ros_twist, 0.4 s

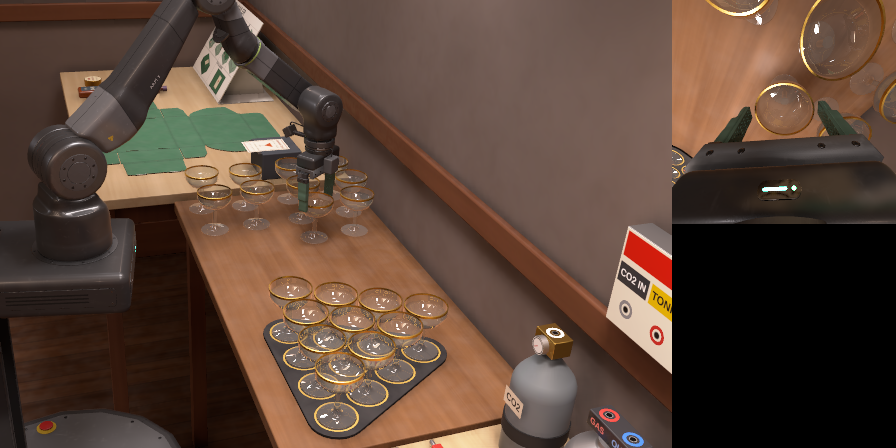R 578 192 104, 0 0 -100, 66 75 0, 96. Base. Camera 288 -1489 908, 18 87 -45, 98 -17 6

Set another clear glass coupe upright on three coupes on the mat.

twist: {linear: {x: 0.000, y: 0.002, z: -0.018}, angular: {x: -0.01, y: 0.00, z: 0.00}}
gripper: {position: 0.076}
cmd_vel: {linear: {x: 0.000, y: 0.000}, angular: {z: 0.000}}
